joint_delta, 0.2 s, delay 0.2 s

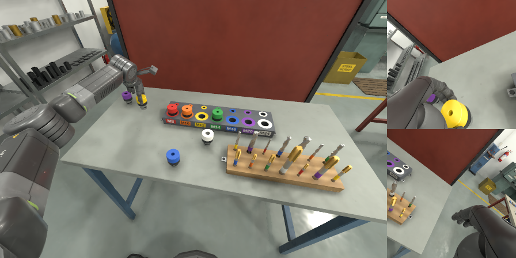R joints -39 87 91 102 92 -102 10, 329 -507 354, 0 0 -100, 100 0 0, 96, tips 15 -12 123, 21 106 124, 4 106 125, -13 107 122, -28 104 102. L joints 80 43 -68 58 51 -67 42, 669 425 99, -1 0 -100, -89 -45 0, 40, tips 15 -18 124, 24 -73 125, 6 -74 125, -10 -40 60, -21 -40 54. Torso joints 289. Base. Head 14 42. Camera 96 20 533, 69 18 -70, 24 -97 -1

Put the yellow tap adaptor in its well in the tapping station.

R500500500500500501500500 L559464489561499410548485t502471493i498515497m500514496r500499497l500499498 B500500500
